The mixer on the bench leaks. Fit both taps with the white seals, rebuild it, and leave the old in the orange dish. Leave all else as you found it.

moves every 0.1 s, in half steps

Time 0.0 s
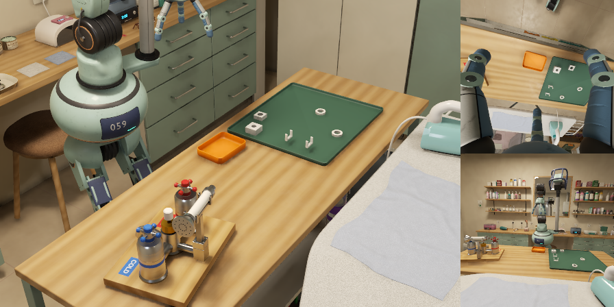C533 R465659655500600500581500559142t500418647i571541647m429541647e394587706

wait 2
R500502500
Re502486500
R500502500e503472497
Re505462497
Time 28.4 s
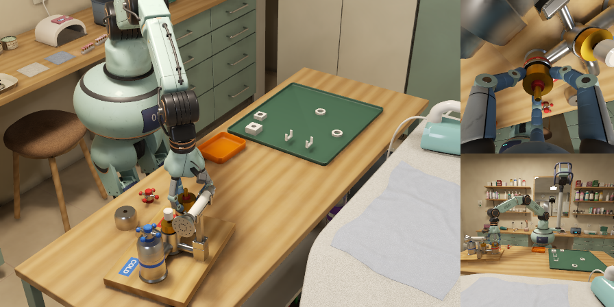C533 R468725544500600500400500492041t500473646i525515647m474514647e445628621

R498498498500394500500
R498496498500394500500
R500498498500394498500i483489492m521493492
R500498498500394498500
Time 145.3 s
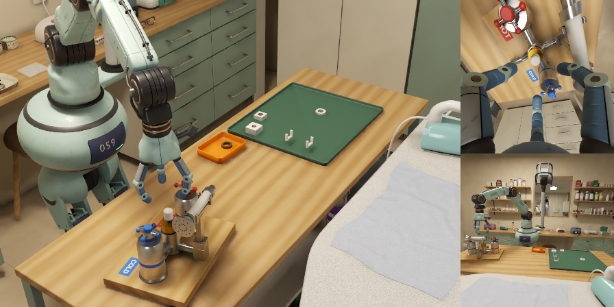C533 R457701520500600500526500404069t500457647i537521647m463521647e419609593

R476504448498396500500
R477504450498396500500
R479504451500402500500
R479504453500410500500
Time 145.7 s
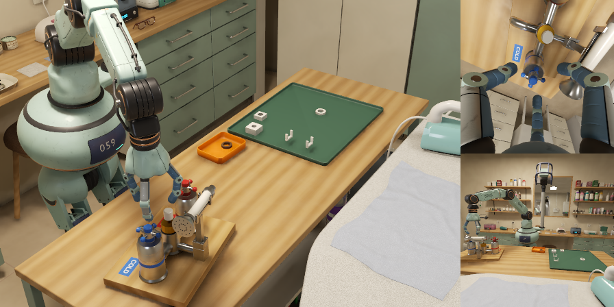C533 R452701509500600500586500449069t500457647i537522647m463521647e418617585

R484504465498432500500
R489502478498454500500
R496500491500476500500
R499500496
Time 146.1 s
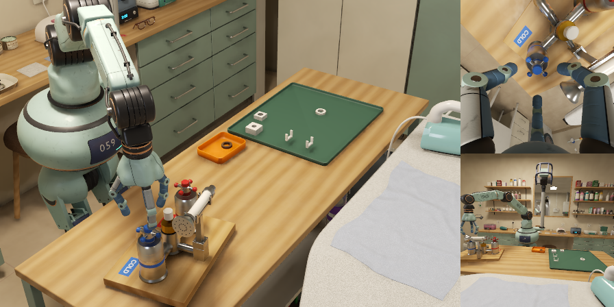C533 R450702503500600500599500485069t500457647i537522647m463521647e417622582

hold
hold
R500516500
R502532498
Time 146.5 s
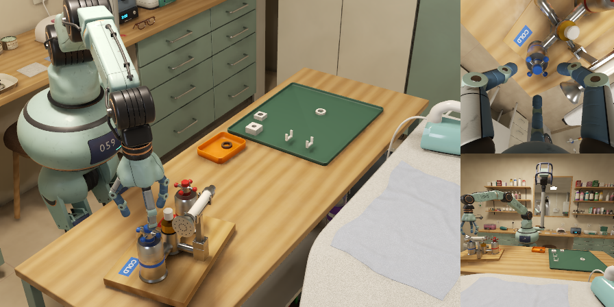C533 R450703503500600500599500485069t500457647i537522647m463521647e417622582

R502550498
R502562498
R500570500
R500566500
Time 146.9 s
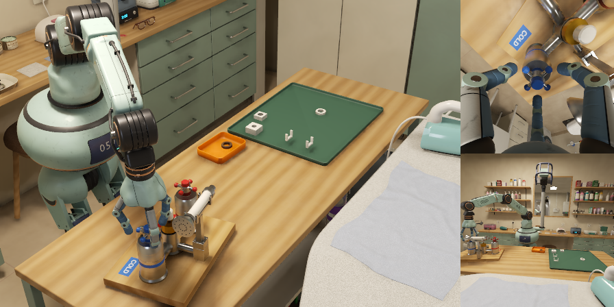C533 R450716503500600500599500485069t500457647i537522647m463521647e418627579

R500550500
R500534500
R500516500
R500506500
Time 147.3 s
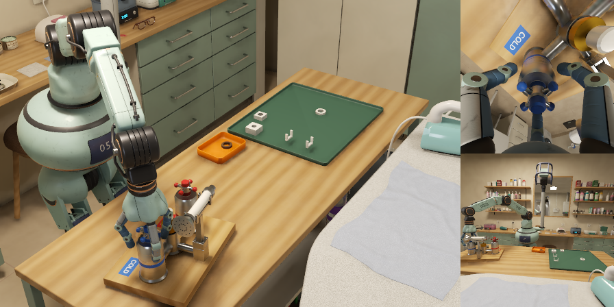C533 R450724503500600500599500485069t500457647i537522647m463521647e418631578

hold
Rt500505500i495497500m505497500
hold
Rt500506500
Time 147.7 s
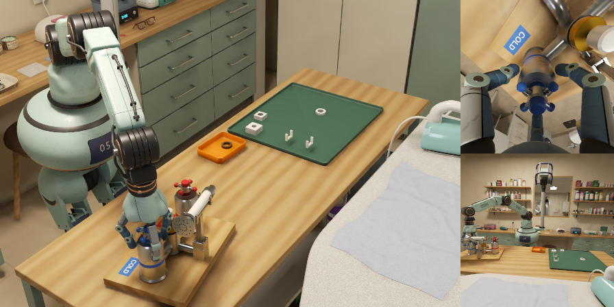C533 R450724503500600500599500485061t500461647i533519647m467519647e418631578

Rt500506500i495497500m505497500
Rt500506500i495497500m505497500
Rt500503500i495497500m505497500
Rt500508498i490494497m509495497
Rt500523491i471483486m528484486
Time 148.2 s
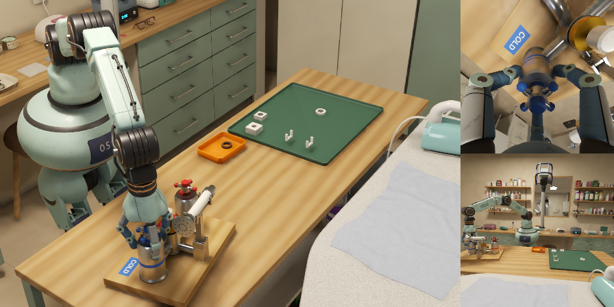C533 R450724503500600500599500485053t500466647i530518647m471517647e418631578

Rt500537481i457475470m542476471
Rt500540477i454473464m545474465
hold
Rt500538479
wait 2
R502492500
R502488500
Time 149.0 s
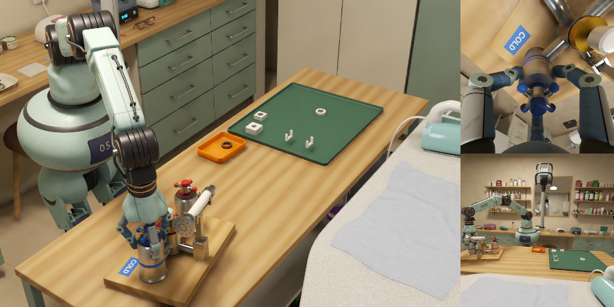C533 R450724503500600500599500485050t500468646i529517646m472517646e418631578

R502484500
R500480500498500500500
R500490500
hold
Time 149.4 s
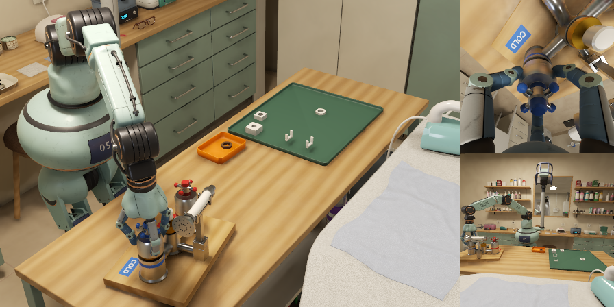C533 R450722503500600500599500485050t500468646i530517646m472517646e418629578

hold
R500506500t500533484i458477472m539477474
R500512500t500523490i469483484m529483485
R502512500t500508498i488494497m511494497
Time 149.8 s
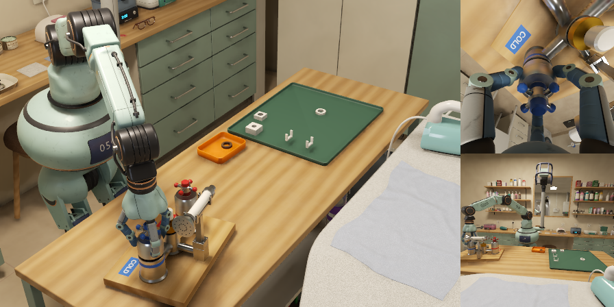C533 R450723503500600500599500485050t500468646i530517646m472517646e418630578

R502508500t500499500i501500500m500501500
R500504500t500498500i502501500m498502500
R500498500t500496500i504502500m496502500
R500484500t500495500i504503500m495502500
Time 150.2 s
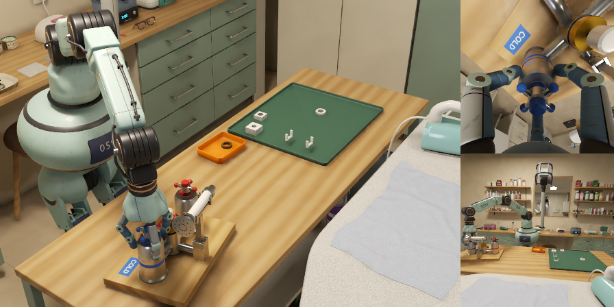C533 R450724503500600500599500485057t500464646i533518647m469519646e418630578

R500470500t500495500
R498454500t500497500i501501499
R498444500t500499500
R500446500
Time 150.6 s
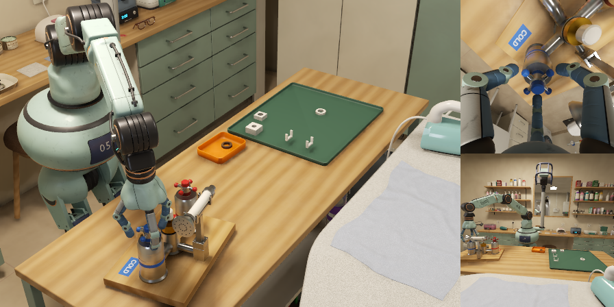C533 R450716502500600499599500485064t500460646i535520647m466520646e418626580

R500458502t500505500i495497500m505497500
R500472500t500511500i490494500m510494500
R500486500t500511500
Rt500511500i490494500m510494500
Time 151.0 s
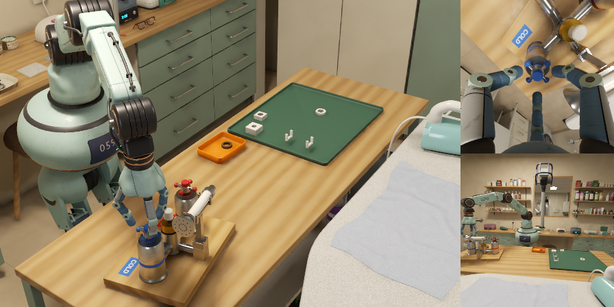C533 R450708503500600500599500485047t500469646i527516646m473516646e417624581

R500502500t500505500i496498500m504498500
Rt500503500i495498499m505497499
R500504500t500503500i497498500m503498500
R500502500t500504500i497498500m504498500
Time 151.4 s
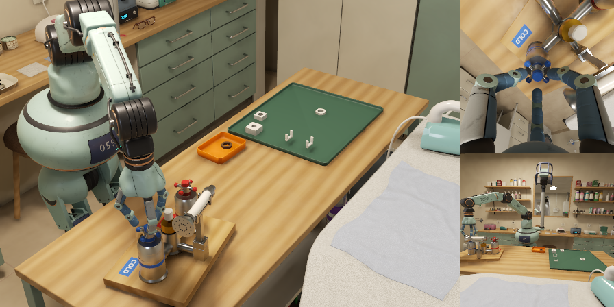C533 R450708503500600500599500485034t500474646i522513646m479512646e417624581

Ri497498501
Ri498499499m503499499
Rt500505498i493496497m507496497
R500502500t500501499i498499499m502499499
